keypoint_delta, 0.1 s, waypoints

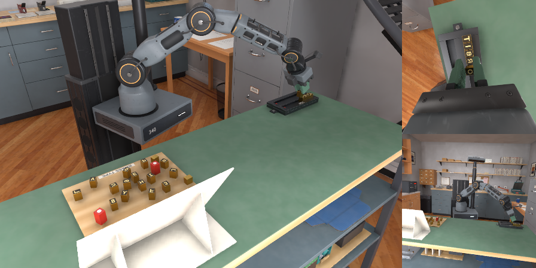R 393 504 1187, 40 87 30, 59 1 -81, 19. Base. Camera 1442, -1 51 86, 100 2 0

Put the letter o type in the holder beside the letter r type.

R501523501513499483490499513 B500500499
